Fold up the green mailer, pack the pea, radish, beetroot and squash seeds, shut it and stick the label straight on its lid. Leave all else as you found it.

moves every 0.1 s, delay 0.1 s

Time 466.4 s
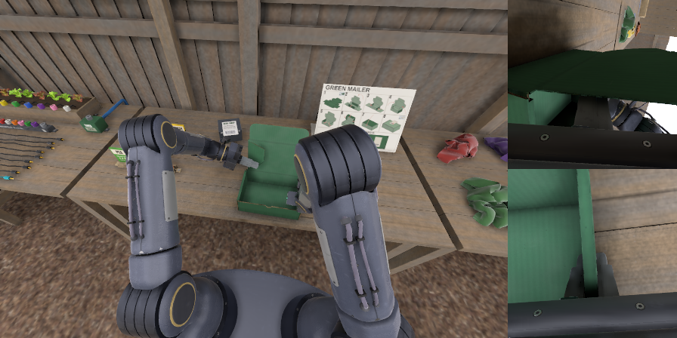C550 R548668348509588547599499483009e529546291 L505642374593534485534406495000e444565328 E508550

R502487499 L473499472501500500540
R512485494 L462497470505505503540
R524488488501499500500 L459493477510512507540
R536494484 L460485485515520512540
R542496482500500501500 L462477488520526515540
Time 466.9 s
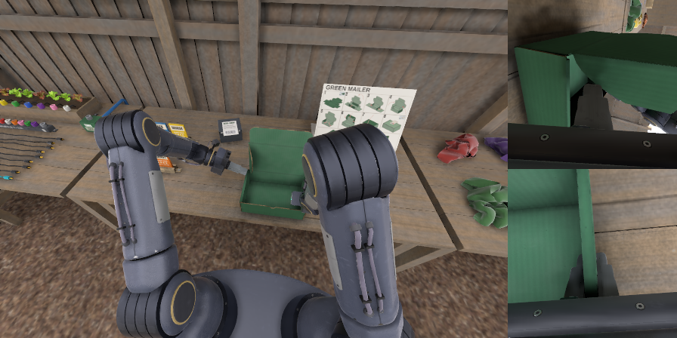C550 R554663345508586550599499486009e536541287 L490640363588542479539409483000e438557320 E508550

R544498480 L468475490523529517540
R544499480e536496502 L472479492524529518540
R544499480e536497501 L478483494523530518526
R540499482500500500500e536498499 L482487495523530517500
R526500488e524499498 L484489495523529517500
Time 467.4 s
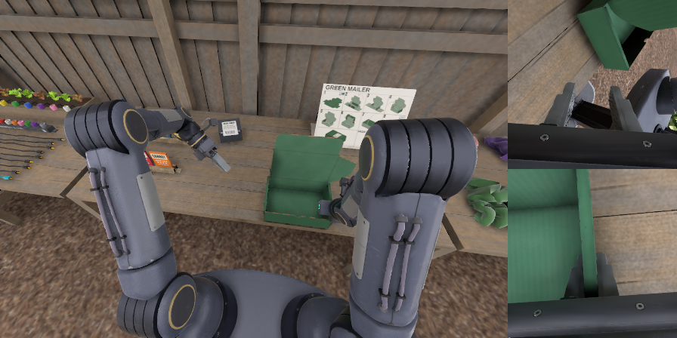C550 R576663336508586550599499486009e555539287 L475630359555576466539440430044e442546309 E508550

L484490495523528518500
R500499499 L484490496523528518500
L484490496523530518500
L484490495523529517500
L485490496522527516500
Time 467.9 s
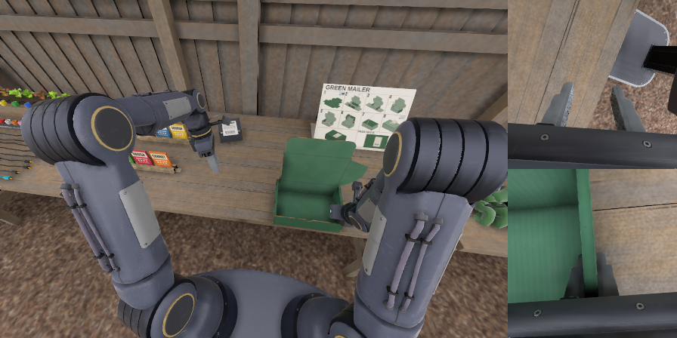C550 R581663334508587549599499486009e557538287 L466624357513598485505484401044e443535293 E508550

L491493497513517510500
L497497499505507504500
hold
L500500499
hold
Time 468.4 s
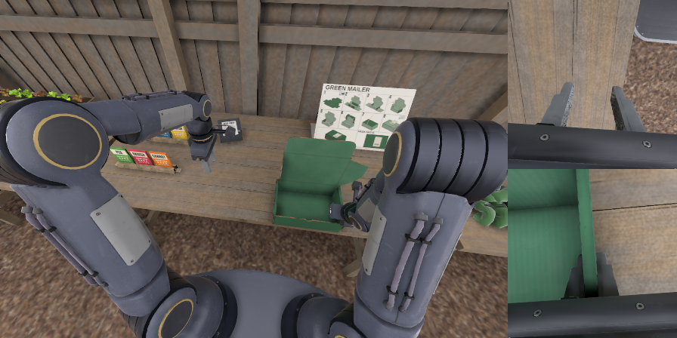C550 R581663334508587549599499486009e557538287 L463622357500600500486500401044e442533287 E508550

hold
R500500499501499501500 L499500498
R501500498
L499500498
hold
hold
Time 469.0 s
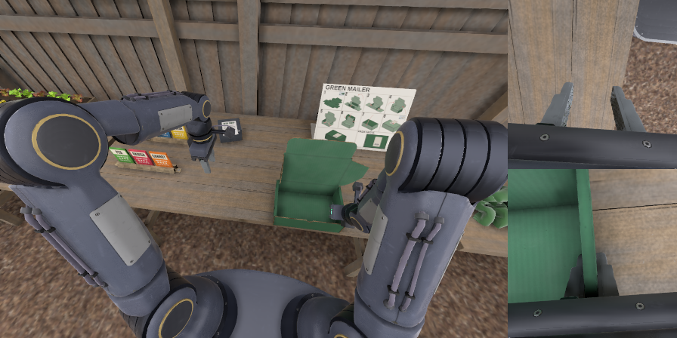C550 R581663334507586550599500487009e557538287 L463622357500600500486500401044e442533287 E508550

hold
B501502500
B502509500
B505519500
B508529500
B511538500
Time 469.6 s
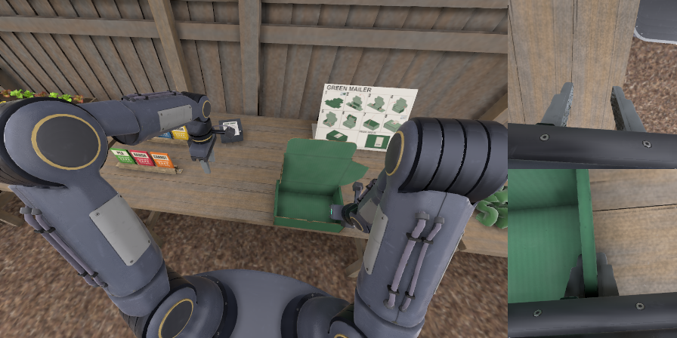C550 R580663334507586550599500487009e555539288 L462622357500600500486500401044e439533289 E508550

B513546500
B515554500
B517560500
B518565500
B519567500
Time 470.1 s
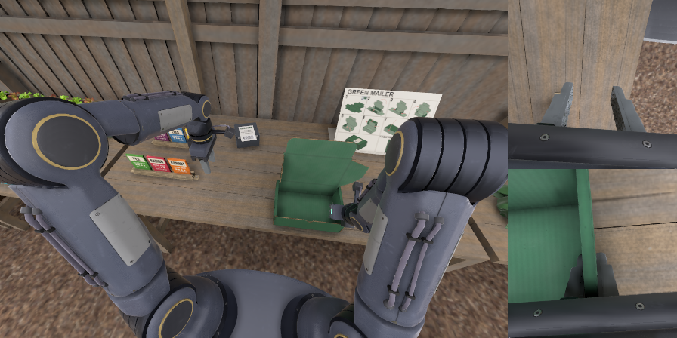C550 R581663334507586550599500487009e557539287 L463622357500600500486500401044e441533288 E508550

B519569500
B519568499
R500499499 B519568499
B518563500
B517560500
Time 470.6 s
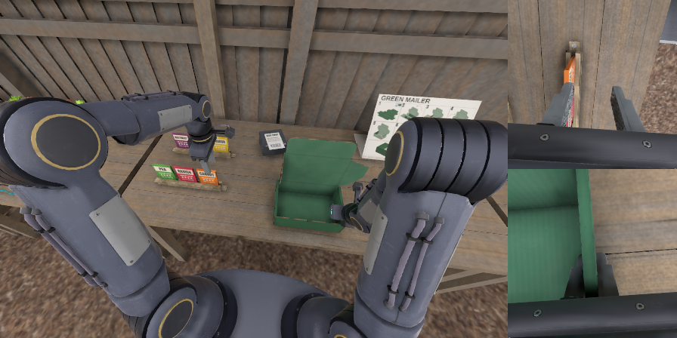C550 R581663334507586550599499487009e558538287 L463623356500600500486500401044e442533287 E508550

B515553500
B513546500
B511539500
B508529500
B505519500
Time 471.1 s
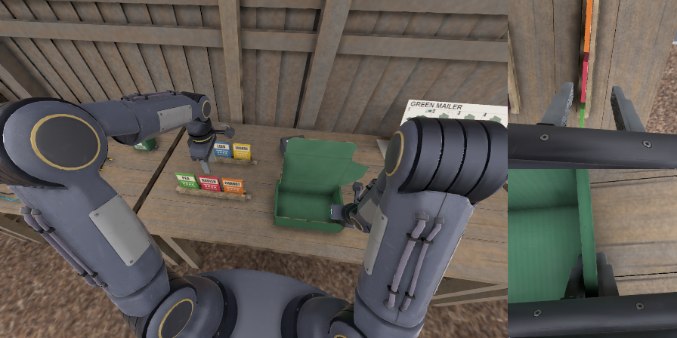C550 R581663333507586550599499487009e557538287 L463623356501600500486500401044e441533287 E508550

B502509500
hold
hold
hold
L499500500
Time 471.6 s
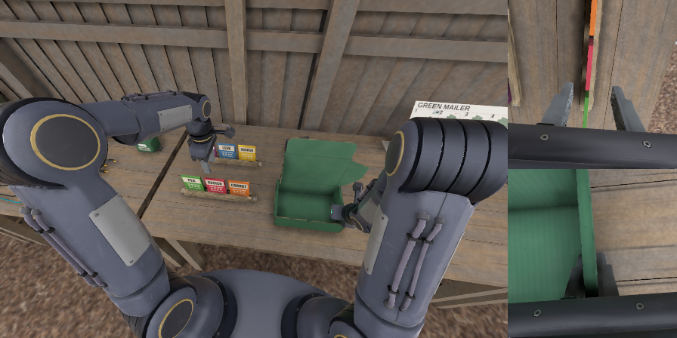C550 R581663334507586550599500487009e557538287 L463622356500600500486500401044e441533287 E508550

hold
hold
hold
R498508498 L506520501
R497515497500501501500 L510538503500501500500
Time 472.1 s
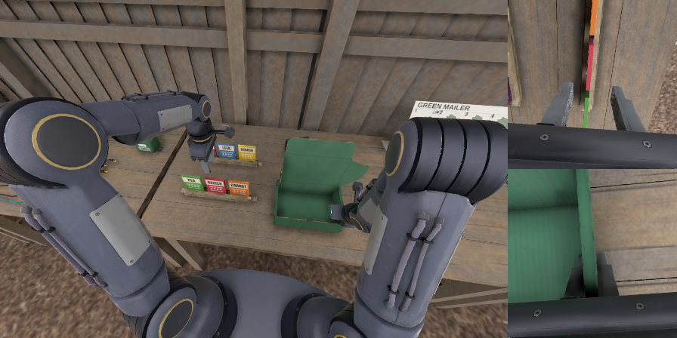C550 R581663334507586550599500487009e557538287 L463623357500600500486500401044e442533287 E508550

R498516498 L508532503
R499511499 L503511501
R500506498
R500505499502500500500
hold
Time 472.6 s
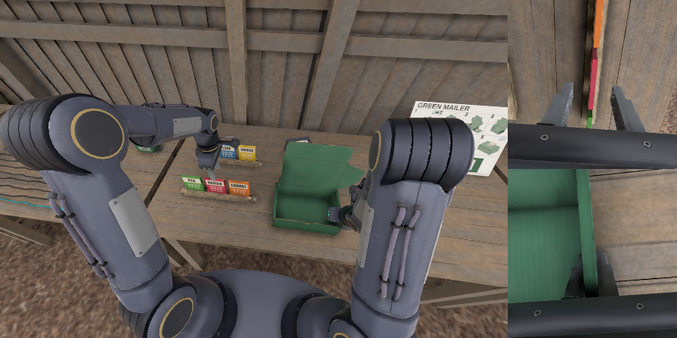C550 R580668333507588548599500486009e556542293 L466634358500600500485500401044e445535294 E508550

hold
hold
hold
L501498500
hold
hold
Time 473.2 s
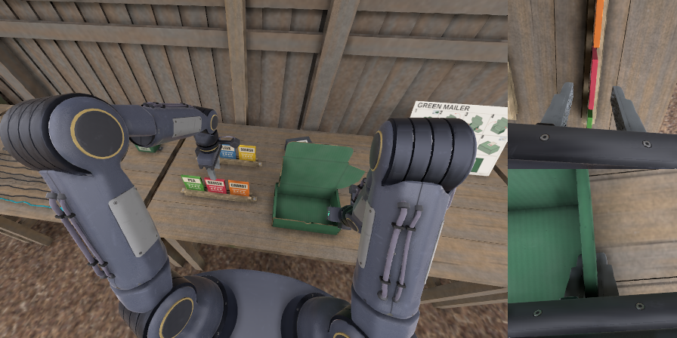C550 R580668333507588548599500486009e556542293 L466633358500600500485500401044e445535294 E508550

hold
L499509499
L497518499
L496523499
L496523499
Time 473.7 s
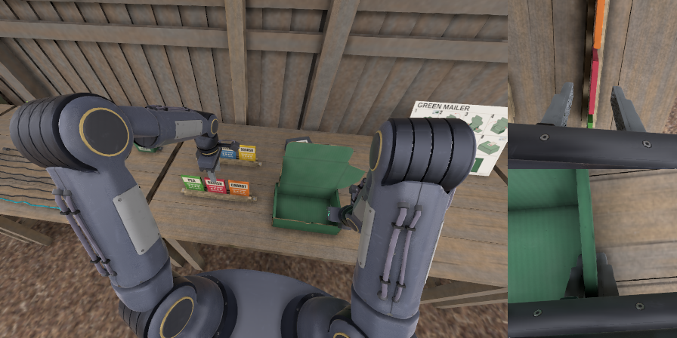C550 R580668333507588548599500486009e556542293 L465638358500600500485500401044e445536295 E508550

L497522499
L497521499500499501500
L498513499
hold
hold
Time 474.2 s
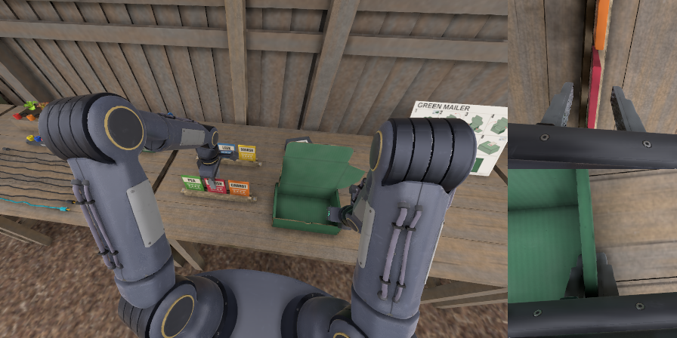C550 R580668333507588548599500486009e556542293 L464648358500600500486500401044e447539301 E508550

L501499499500500500497
hold
hold
L500499499501500500497
hold
L500499499500500500497
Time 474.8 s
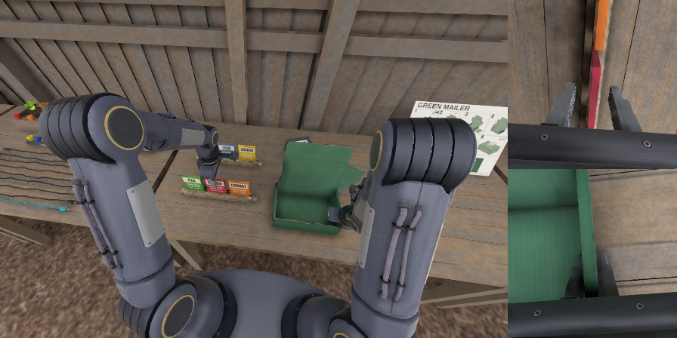C550 R580668333507588548599500486009e556542293 L464648358500600500486500401038e447539301 E508550

hold
L501499500500500500497
hold
L501499499500500500497
hold
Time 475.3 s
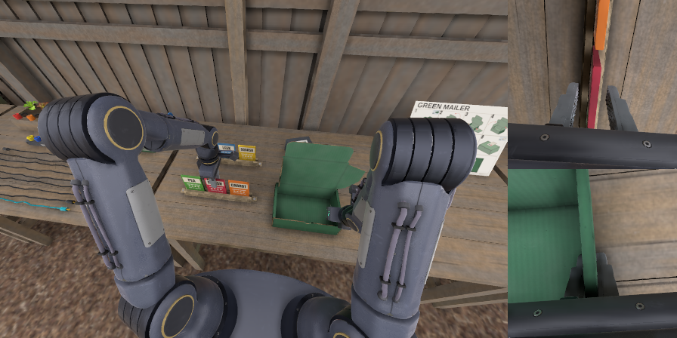C550 R580668333507588548599500486009e556542293 L464648358500600500486500401029e447539301 E508550

L500499499500500500497
hold
L500499499500500500497
hold
L500500499500500500497
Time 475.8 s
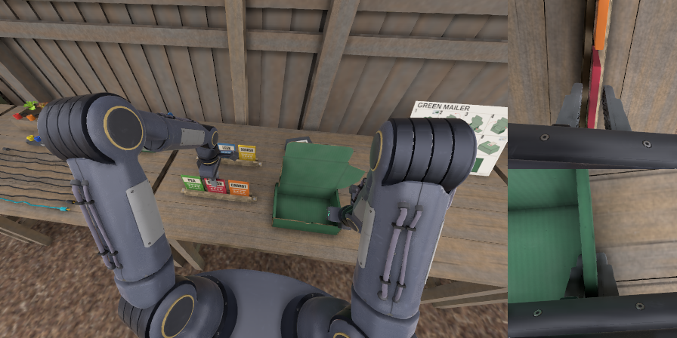C550 R580668333507588548599500486009e556542293 L464648358500600500486500401023e447539301 E508550

hold
L501499499500500500497
L501499499
L501499500500500500497
hold
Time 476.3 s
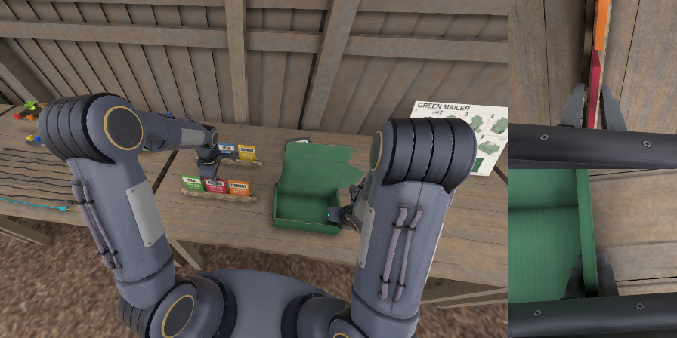C550 R580668333507588548599500486009e556542293 L464648358500600500486500401014e447539301 E508550

L500499499500500500497
hold
L500500499501500500497
hold
L500500499500500500497
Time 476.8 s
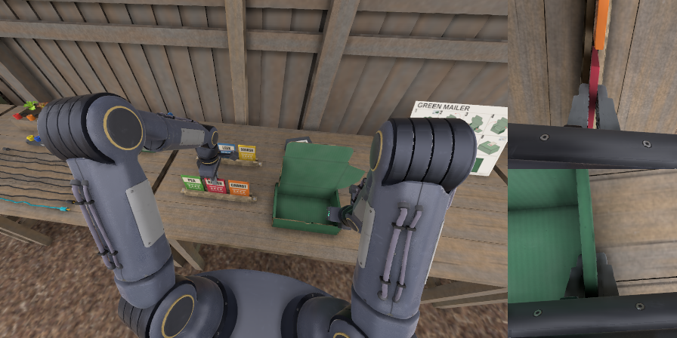C550 R580668333507588548599500486009e556542293 L464648358500600500486500401008e447539301 E508550

L500498499
L500489499
L501478500
L501472500
L501474499
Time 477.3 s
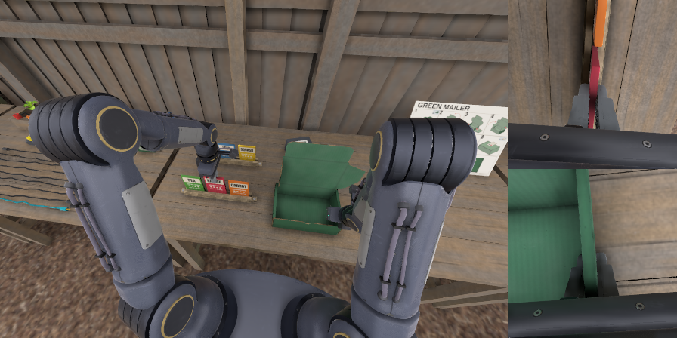C550 R580668333507588548599500486009e556542293 L464642358500600500486500401007e445537297 E508550

L500483499
hold
hold
L501499499
L500496497
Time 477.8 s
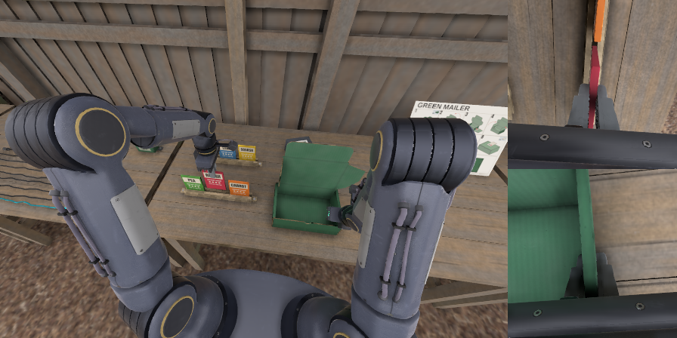C550 R580668333507588548599500486009e556542293 L464637358500600500486500401007e444536295 E508550

L498483485502500500500
L497469472503500500500
L497468467504500499500
L500476470505500499500
L512488475507500499500
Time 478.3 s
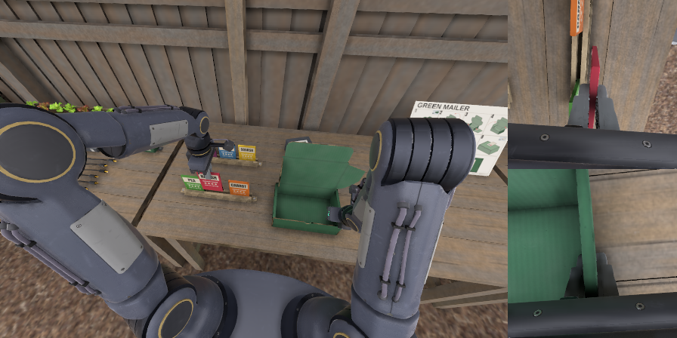C550 R580668334507588548599500486009e556542293 L463625347501600506486506401007e437531279 E508550

L527495478509500499500
L541499480509500499500
L549499481509500499500
L554499482508500499500
L553499484507500499500
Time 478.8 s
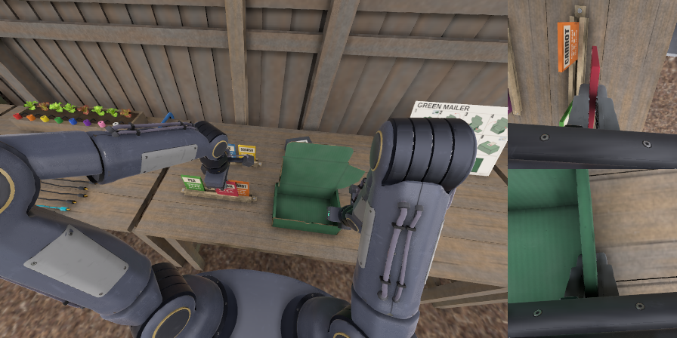C550 R580668334507588548599500486009e556542293 L483624337503598521486522403007e436530272 E508550

L553500486507500499500
L555500487508500498500e529497506
L556500489507500498500
L555500490507500498500
L555502492506500499500
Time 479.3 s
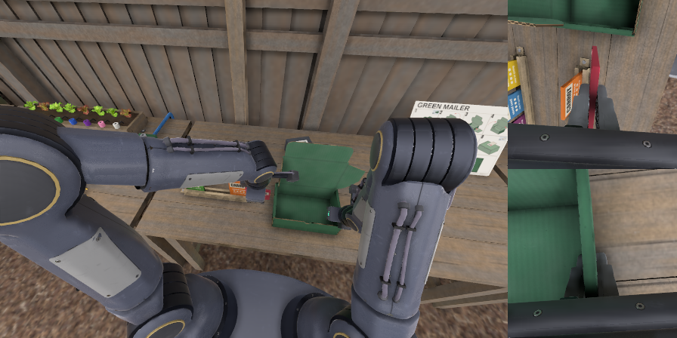C550 R580668333507588548599500486009e556542293 L511624331505594534487534407007e451528276 E508550

L555503492505501499500
L553505494504501499500
L550508497504500499500
L537513503504500499500
L523519510
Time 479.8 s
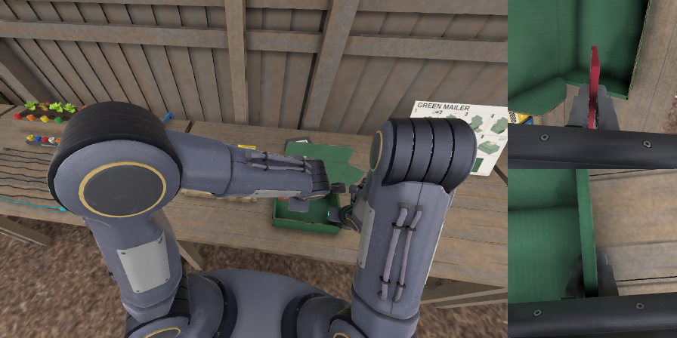C550 R580668333507588548599500486009e556542293 L536628329506591541487541410007e473531279 E508550

L513528521
L509534530
L506534529
L503528523
L502523518
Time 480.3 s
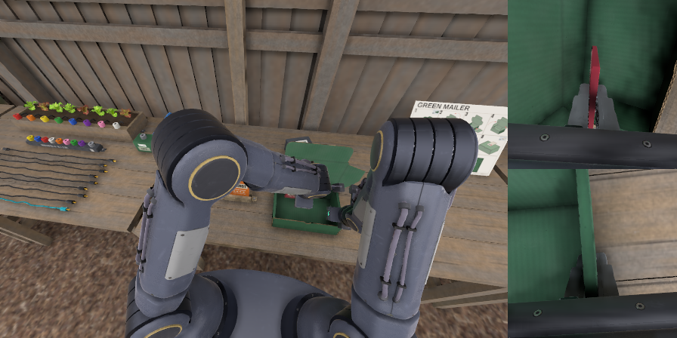C550 R580668333507588548599500486009e556542293 L541644342506591541487542410007e487539289 E508550

L502519514501500500533
L501512508
L500503502
hold
hold
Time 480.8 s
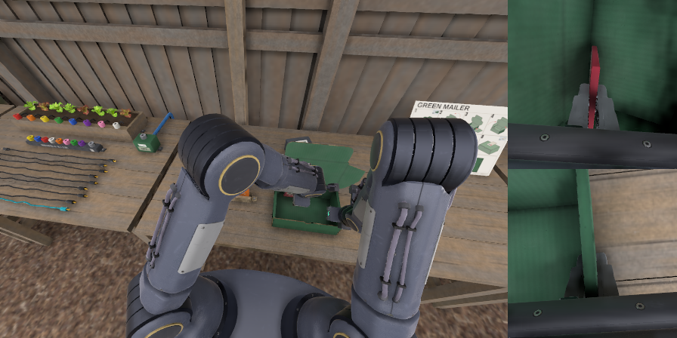C550 R580668333507588547599500486009e556542293 L542650346506591542487542410009e491543292 E508550

hold
hold
hold
L499500498
L498506490497500500500
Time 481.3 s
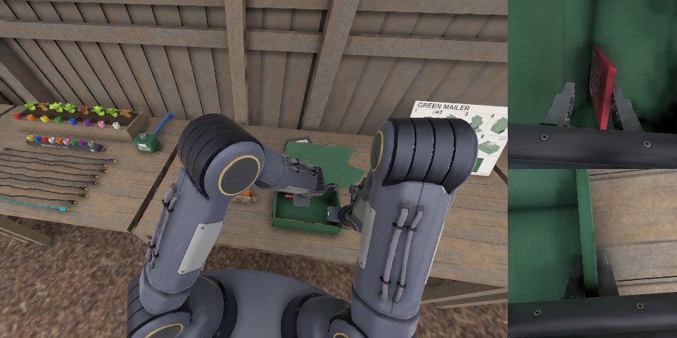C550 R580668333507588548599500486009e556542293 L542650346506591542487542410040e490542292 E508550

L497513481494500501500
L497519478491500501500
L497523481490500501500
L497526486490500501500
L498526488490500502500
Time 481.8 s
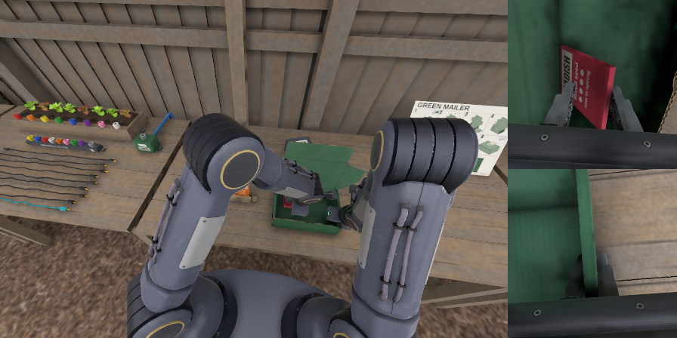C550 R580668333507588547599500486009e556542293 L541660337504596528486529405040e491546297 E508550

L499524487488500502500
L498518485488500502504
L498491486492500501500
L498463488496500500500
L498447490497500500500
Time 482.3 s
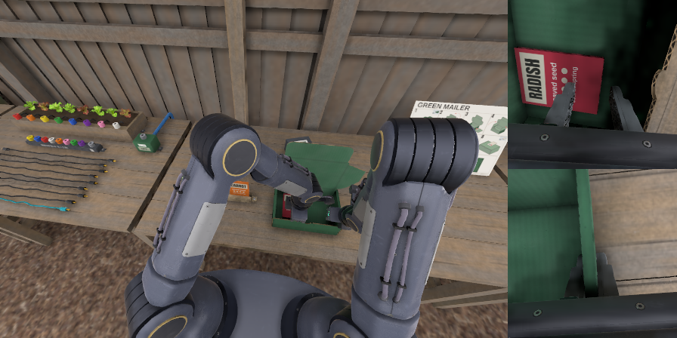C550 R580668333507588548599500486009e556542293 L540660331502599513486513402042e487547303 E508550

L497448491
L491459494498500500500
L483467497
L468474500
L456478502
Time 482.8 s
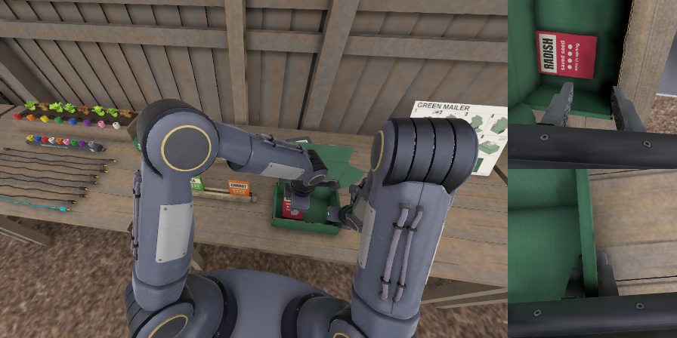C550 R580668333507588547599500486009e556542293 L535641328502599510486511402044e475540298 E508550

L449483507498500501500
L448488512496500501500
L450492517494500501500
L451494520494500501500
L451496521495500502500
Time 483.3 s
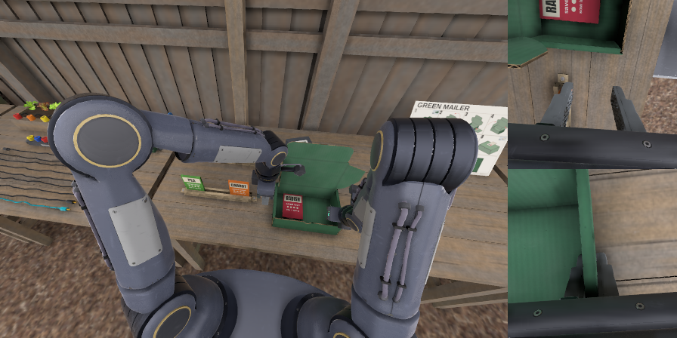C550 R580668333507588547599500486009e556542293 L509634334501600504485504401044e455535294 E508550

L449498521497500501500
L449499520
L450499518499501501500
L450499518500501501500
L450500518
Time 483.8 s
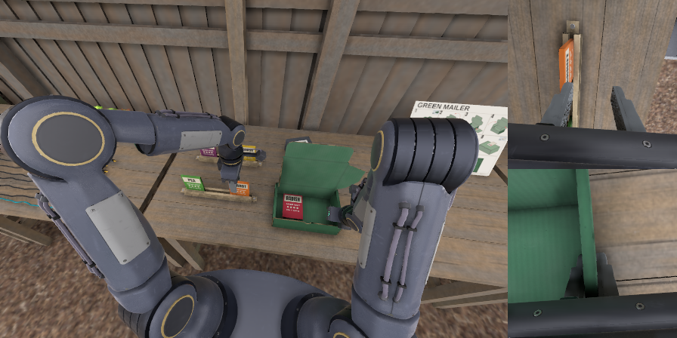C550 R580668333507588547599500486009e556542293 L480633346500600500484500401044e440535292 E508550

L449500519
L449500519
L449499519500501500500
L448499518
L450499517
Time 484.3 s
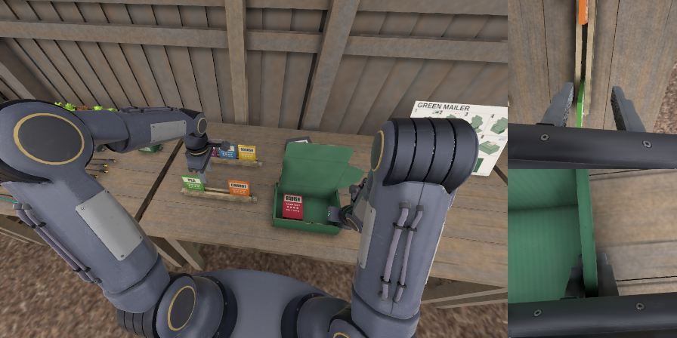C550 R580668333507588547599500486009e556542293 L454633356501600500483500401044e432537291 E508550

L452500516
L469500510
L488499504501501501500
hold
L502499499
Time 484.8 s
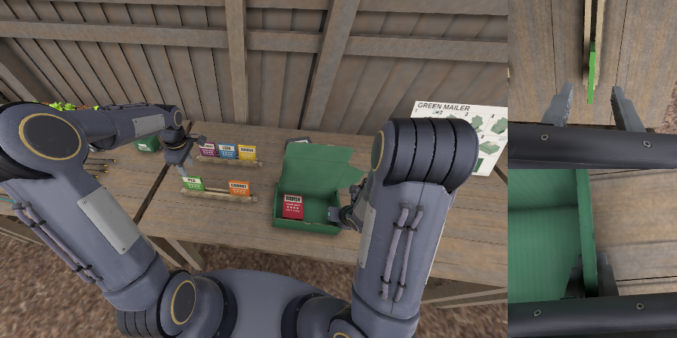C550 R580668333507588547599500486009e557542293 L440633361500600500483500402044e429538292 E508550

hold
hold
hold
L502500499
hold
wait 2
